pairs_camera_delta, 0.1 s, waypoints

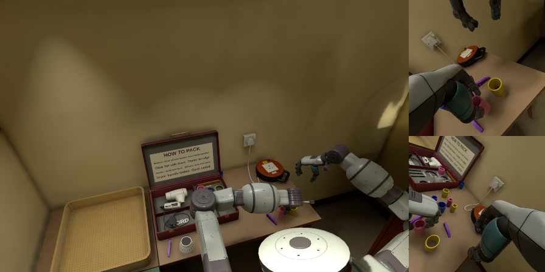R 586 232 1433, 3 82 57, -66 -41 63, 56, tips 22 20 153, 30 96 155, 6 96 154. L 455 414 1418, 3 82 57, 1 57 -82, 31, tips 22 -31 153, 30 -81 155, 6 -84 154. Base. Camera 1249, -3 -82 -57

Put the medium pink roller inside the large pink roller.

R: position x=+0 y=+0 z=+0 rotation rx=+0.2 ry=+0.2 rz=+0.6 grip=+1 thumb thumb_x=+0 thumb_y=-1 thumb_z=+0 index index_x=+0 index_y=+0 index_z=+0 middle middle_x=+0 middle_y=+1 middle_z=+0 | L: position x=-85 y=-54 z=-2 rotation rx=+0.1 ry=-0.8 rz=+0.3 grip=-15 thumb thumb_x=+1 thumb_y=-8 thumb_z=-1 index index_x=-1 index_y=+5 index_z=-1 middle middle_x=+0 middle_y=+3 middle_z=-1 | base forward=+0 left=-1 turn_left=+0.0
